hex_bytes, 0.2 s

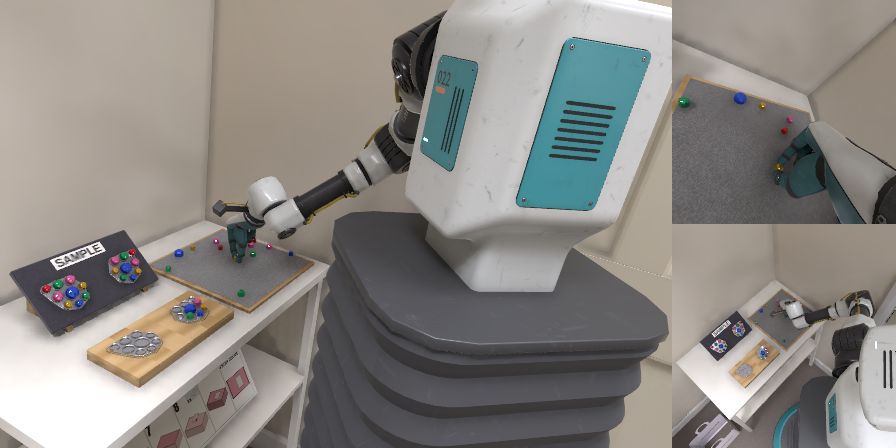R -166 565 1074, 0 100 0, -55 0 83, 0, tips 15 35 124, 16 57 126, 6 44 69, -10 40 61, -21 40 55. Base. Camera 591, 6 38 92, 99 -15 0

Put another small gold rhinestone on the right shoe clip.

800800800800800800FFF8008008008008008008018027E48018067E57FB7FF7F3800800800
